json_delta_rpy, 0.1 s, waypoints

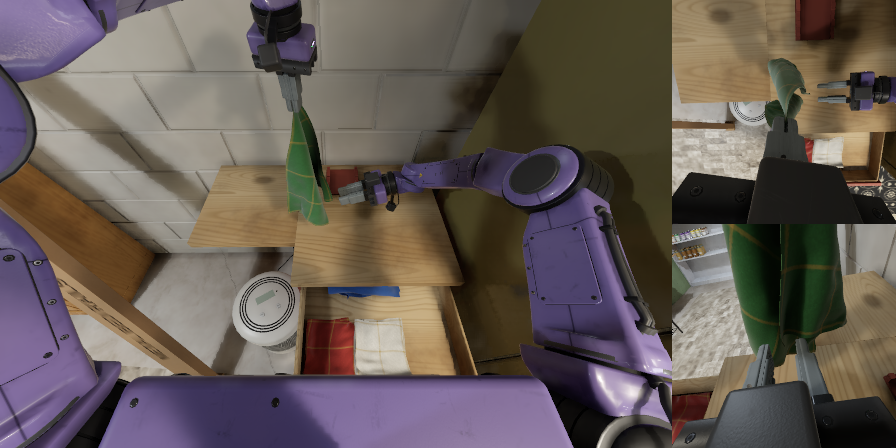R 584 -22 1032, -6 95 -30, 100 6 0, 27. L 578 82 1309, 21 0 -98, -21 -98 -4, 2. Base. Head 0 54. Camera 123 0 1530, 58 0 -81, 0 -100 0

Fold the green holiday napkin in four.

{"right": {"position": {"x": -0.9, "y": -0.2, "z": -0.7}, "rotation": {"roll": 0.0, "pitch": 0.0, "yaw": 0.8}, "grip": 0.27}, "left": {"position": {"x": 0.2, "y": -0.2, "z": 0.1}, "rotation": {"roll": 0.2, "pitch": 0.0, "yaw": -0.5}, "grip": 0.00}, "base": {"forward": 0.0, "left": -0.2, "turn_left": 0.0}, "head": {"pan": 0.0, "tilt": -0.1}}
